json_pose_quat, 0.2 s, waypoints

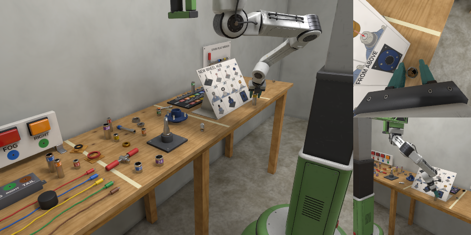R 392 -498 62, 28 -50 -82, -87 -48 0, 37. Base. Camera -151 941 567, 59 -71 -40, -78 -62 -5
{"arm": {"position": [0.392, -0.498, 0.062], "rotation": [0.153, 0.821, -0.484, 0.261], "gripper": 0.037}, "base": [0.000, 0.000, 0.000]}

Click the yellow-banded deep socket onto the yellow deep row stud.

{"arm": {"position": [0.393, -0.498, 0.062], "rotation": [0.153, 0.820, -0.485, 0.261], "gripper": 0.000}}
